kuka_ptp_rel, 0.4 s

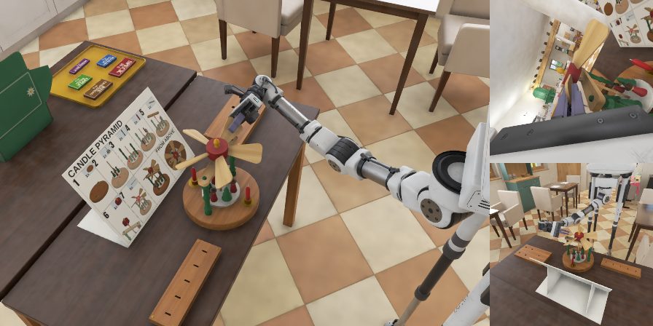R joints 36 62 -22 46 -66 108 -19, 853 -93 242, 2 100 -2, 58 -3 -82, 3. Torso joints 602. Base. Camera 418 778 1146, 28 -62 -73, -91 -41 0

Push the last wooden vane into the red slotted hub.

PTP_REL {A1 -0.61, A2 0.52, A3 0.73, A4 -3.56, A5 1.29, A6 1.05, A7 -2.14}
GRIP(24.2)
